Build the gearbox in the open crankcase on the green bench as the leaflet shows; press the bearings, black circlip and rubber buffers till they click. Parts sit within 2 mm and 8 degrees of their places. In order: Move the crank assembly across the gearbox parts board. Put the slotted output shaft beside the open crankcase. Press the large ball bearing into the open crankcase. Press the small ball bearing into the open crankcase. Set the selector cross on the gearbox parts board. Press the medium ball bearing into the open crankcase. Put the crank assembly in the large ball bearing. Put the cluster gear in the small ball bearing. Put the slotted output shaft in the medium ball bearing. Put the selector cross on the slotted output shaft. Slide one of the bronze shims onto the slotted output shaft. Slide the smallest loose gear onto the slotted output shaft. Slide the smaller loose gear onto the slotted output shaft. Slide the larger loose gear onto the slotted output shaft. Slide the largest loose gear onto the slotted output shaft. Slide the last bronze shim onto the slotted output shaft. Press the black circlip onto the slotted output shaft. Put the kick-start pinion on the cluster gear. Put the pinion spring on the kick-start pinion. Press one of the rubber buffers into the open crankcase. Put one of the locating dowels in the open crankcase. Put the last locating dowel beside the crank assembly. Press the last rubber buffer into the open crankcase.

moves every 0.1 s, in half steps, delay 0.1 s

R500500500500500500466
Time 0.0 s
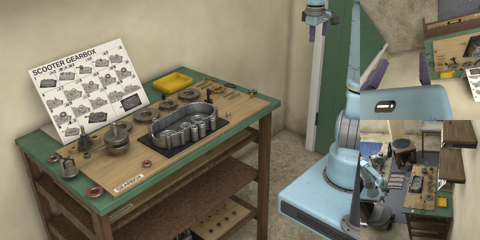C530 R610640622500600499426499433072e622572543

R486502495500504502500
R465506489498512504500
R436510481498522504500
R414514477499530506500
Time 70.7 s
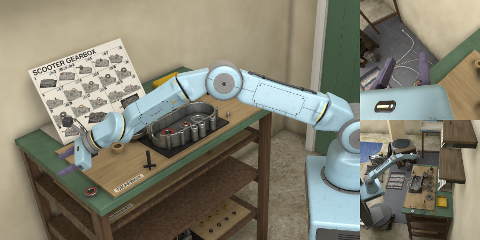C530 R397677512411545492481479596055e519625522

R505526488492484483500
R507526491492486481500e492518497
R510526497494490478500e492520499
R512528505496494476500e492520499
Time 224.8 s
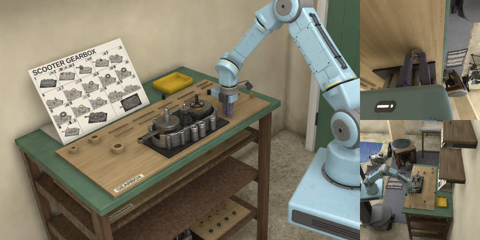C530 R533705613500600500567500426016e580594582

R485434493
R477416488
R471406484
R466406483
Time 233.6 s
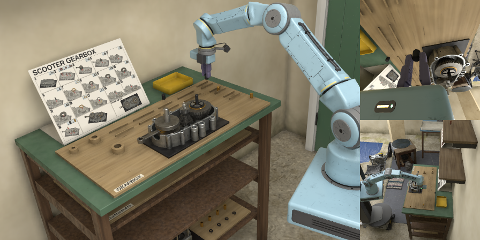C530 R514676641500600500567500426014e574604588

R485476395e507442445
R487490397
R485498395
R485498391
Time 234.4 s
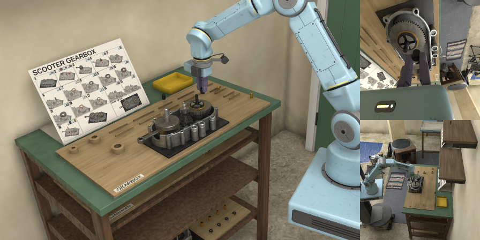C530 R508671595500600501567500426014e575584565

R490558435498500500500
R495564460
R498554482
R499536492
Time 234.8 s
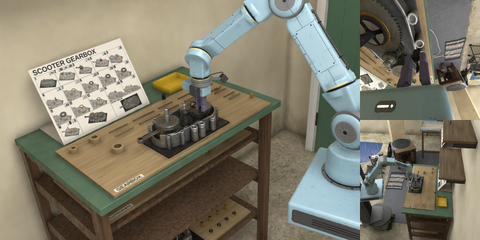C530 R506680581501600500567500426014e571584562

R500518498
hold
R500500502
hold
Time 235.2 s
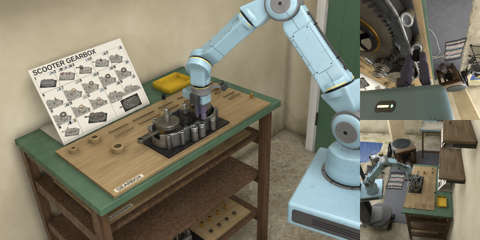C530 R506687579500600500567500426014e569586563

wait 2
R500502500
R500506500500500498500
R500510500
R500512500
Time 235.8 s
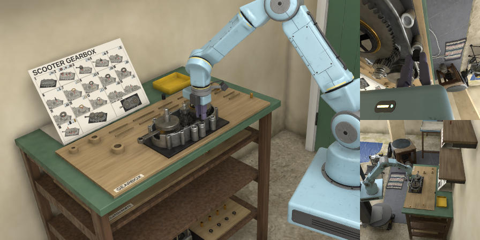C530 R506687580501600500567499426014e568586563

R500510500
R500510500
R500510500
R500510498
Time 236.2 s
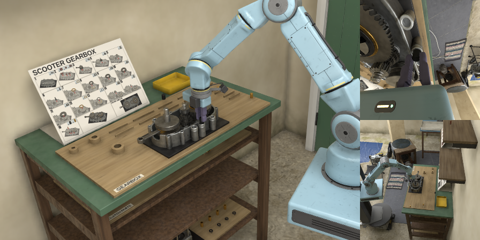C530 R506690580501600500567499426014e567587564

R500514500
R500518500
R502512500
R502512500
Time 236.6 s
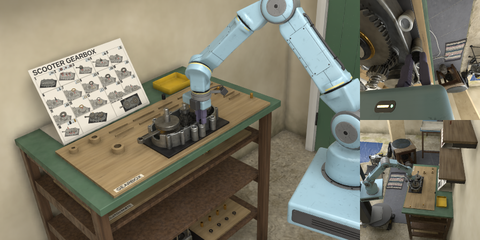C530 R506692579501600500567499426014e566588564

R502516502
R502520502
R502522500
R498502502500500500500
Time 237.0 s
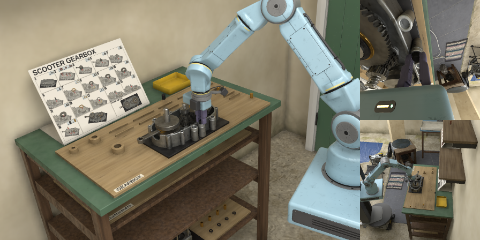C530 R506692579500600500567500426014e566588564

R500500502500500498500
hold
hold
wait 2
R500500502500500500514
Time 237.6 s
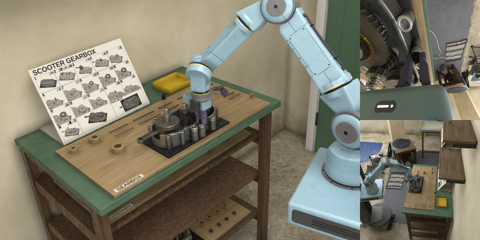C530 R506693579501600500567500426014e566588564

R502500502498500498508
hold
hold
hold
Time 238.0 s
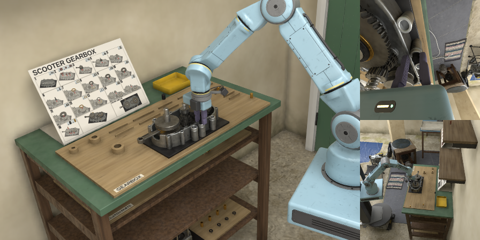C530 R506693579502600499567498426022e566589565

R500498500
R502498498
R502482498
R502462498500500500503
R509440509
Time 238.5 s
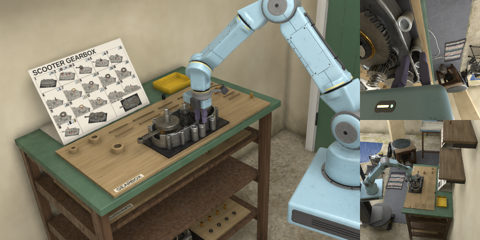C530 R507690579502600499567498426022e567588564

R518428525
R536440545
R549462560
R557480573500498500500
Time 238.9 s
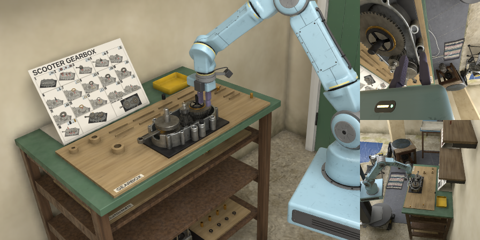C530 R512677586502600499567498426025e575582562

R559490575
R561496577
R565500583
R567502585
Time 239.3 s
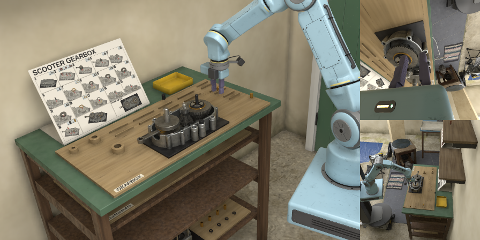C530 R526674603501600499568499427025e584581566

R565502583
R565508583
R565518583
R563530579502500502500
